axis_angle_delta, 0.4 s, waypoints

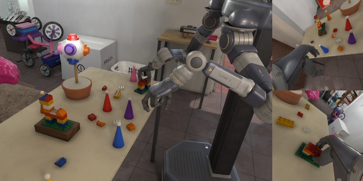R 447 -112 807, 1 -2 -100, 84 -54 1, 26, tips 15 25 124, 24 66 125, 6 66 125, -10 43 56, -22 42 51. L 373 391 952, 0 0 -100, -98 -17 0, 56, tips 15 -11 124, 24 -82 125, 7 -82 126, -10 -40 66, -22 -39 60. Base. Camera 407 1106 1422, 6 -87 -49, -99 -10 5

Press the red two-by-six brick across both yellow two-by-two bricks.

right position: -0.1 0.0 0.2; rotation: 0.10 0.98 0.15 0.3; gripper: 2.7; thumb: 0.0 -0.2 0.0; index: 0.0 0.2 0.0; middle: 0.0 0.2 0.0; ring: 0.0 0.0 0.0; little: 0.1 -0.1 0.1
left position: 0.0 0.0 0.0; gripper: 5.6; thumb: 0.0 0.0 0.0; index: 0.0 0.0 0.0; middle: 0.0 0.0 0.0; ring: 0.0 0.0 0.0; little: 0.0 0.0 0.0
base: 0.0 0.0 0.0
